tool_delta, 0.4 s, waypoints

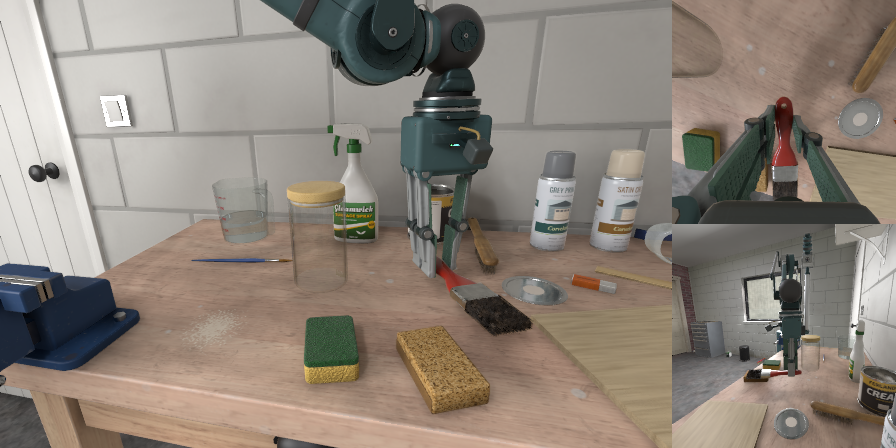R 150 234 526, -1 100 0, 98 1 20, 30. Camera 316, -1 32 95, 100 4 0

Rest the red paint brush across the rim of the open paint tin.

R518530443499500550491
